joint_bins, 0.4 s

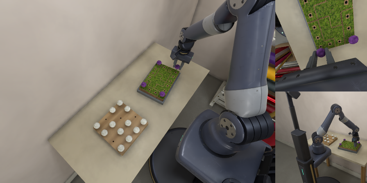R joints 38 45 93 1 42 44, 411 -269 100, 1 0 -100, 99 13 1, 28. Torso joints 540. Base. Camera 228 332 770, 33 -40 -86, -78 -63 -1

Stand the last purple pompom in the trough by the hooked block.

128 129 128 128 126 128 44 128 128 128 128
